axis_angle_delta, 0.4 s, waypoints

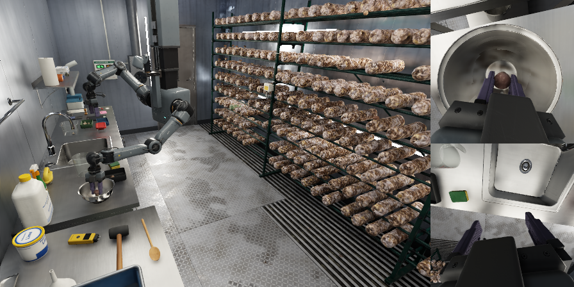R 435 -385 1269, 0 0 -100, 0 -100 0, 94. L 704 210 971, 14 16 -98, 74 -67 -1, 32. Base. Camera 1057 1520 1823, -66 -63 -41, -70 72 2

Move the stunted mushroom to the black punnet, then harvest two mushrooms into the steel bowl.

right position: 0.0 0.0 0.0
left position: 0.7 0.7 -3.0; rotation: -0.80 0.60 -0.06 2.0; gripper: 3.1
base: 0.0 0.0 0.0
